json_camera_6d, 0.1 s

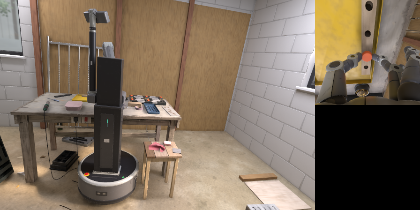R -639 -135 2179, -12 93 35, -17 -37 91, 25, tips 0 -26 175, 30 107 170, 0 22 178, -30 108 170. Base. Camera 600, 11 -95 -28
{"arm": {"position": [-0.639, -0.135, 2.179], "rotation": [-0.978, -0.052, -0.200, -0.167, -0.372, 0.913], "gripper": 0.025, "thumb": [0.000, -0.026, 0.175], "index": [0.030, 0.107, 0.170], "middle": [0.000, 0.022, 0.178], "ring": [-0.030, 0.108, 0.170]}, "base": [0.000, 0.000, 0.000]}

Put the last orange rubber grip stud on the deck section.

{"arm": {"position": [-0.611, -0.164, 2.170], "rotation": [-0.978, -0.052, -0.200, -0.167, -0.374, 0.912], "gripper": 0.010, "thumb": [0.000, -0.011, 0.170], "index": [0.030, 0.099, 0.175], "middle": [0.000, -0.002, 0.169], "ring": [-0.030, 0.102, 0.173]}, "base": [0.000, 0.000, 0.000]}
